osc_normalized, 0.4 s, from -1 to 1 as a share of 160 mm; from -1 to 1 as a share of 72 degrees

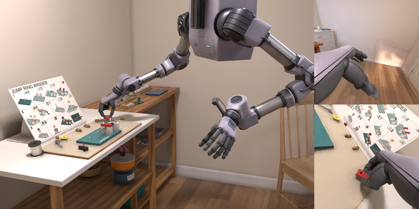R 389 -580 47, 2 -2 -100, 98 -20 2, 15, tips 15 32 124, 22 62 125, 5 61 125, -11 40 62, -27 38 56. L 243 364 165, 72 -6 -69, -24 -95 -17, 96, tips 15 12 123, 26 -105 124, 5 -106 125, -16 -106 122, -40 -102 103. Base. Camera 794 1479 619, -31 -92 -24, -95 33 -2

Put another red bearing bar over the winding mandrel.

[0.021, 0.354, 0.408, -0.121, -0.100, 0.266, 1.00, 0.000, 0.000, 0.000, 0.000, 0.000, 0.000, 0.000, 0.000, 0.000, 0.000, 0.006, -0.020, -0.001, 0.006, -0.021, 0.000, 0.000, 0.000, 0.000, 0.000, 0.000, -1.00, 0.000, 0.000, 0.000, 0.000, 0.000, 0.000, 0.000, 0.000, 0.000, 0.000, 0.000, 0.000, 0.000, 0.000, 0.000, 0.000, 0.000, 0.000]
